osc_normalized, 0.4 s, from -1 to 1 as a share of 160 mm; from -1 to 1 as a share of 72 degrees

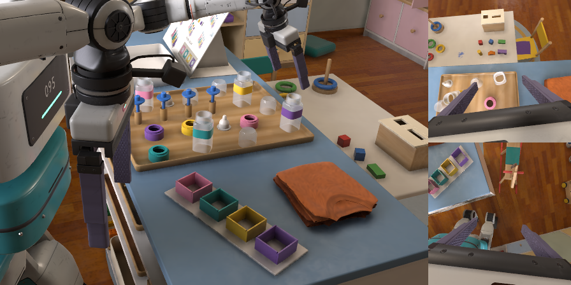R 302 -219 323, 0 0 -100, 0 -100 0, 128. L 619 585 190, 35 21 -91, 51 -86 0, 128. Base. Camera 452 -757 760, -2 85 -52, 100 6 5

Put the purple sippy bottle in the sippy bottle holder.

[0.000, 0.000, 0.000, 0.000, 0.000, 0.000, -1.00, 0.034, 0.023, -0.085, 0.005, -0.004, 0.000, -0.37, 0.000, 0.000, 0.000]
